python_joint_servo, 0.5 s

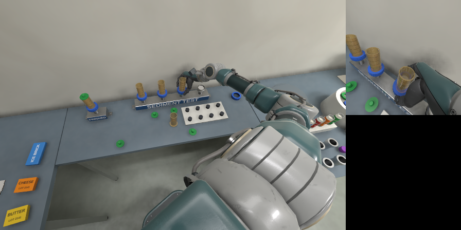R joints -1 61 -8 82 84 -39 7, 515 -433 95, 10 41 -90, 97 -23 1, 49, tips 14 11 125, 24 76 126, 7 76 126, -10 40 66, -21 39 60. Torso joints 762. Base. Head -38 58. Camera 106 -49 709, 42 -33 -85, -62 -78 0
arm.servo_j([-0.011, 1.073, -0.132, 1.434, 1.461, -0.673, 0.114])
arm.gripper.move(0.049)
arm.move_thumb(0.014, 0.011, 0.125)
arm.move_index(0.024, 0.076, 0.126)
arm.move_middle(0.007, 0.076, 0.126)
arm.move_ring(-0.010, 0.040, 0.066)
arm.move_little(-0.021, 0.039, 0.060)
torso.move(0.762)
base.move(0.000, 0.000, 0.000)
head.move(-0.669, 1.004)

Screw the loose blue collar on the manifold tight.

arm.servo_j([-0.147, 0.873, 0.071, 1.693, 0.590, -0.836, 1.082])
arm.gripper.move(0.032)
arm.move_thumb(0.015, 0.028, 0.123)
arm.move_index(0.023, 0.066, 0.124)
arm.move_middle(0.006, 0.066, 0.123)
arm.move_ring(-0.010, 0.040, 0.063)
arm.move_little(-0.021, 0.039, 0.057)
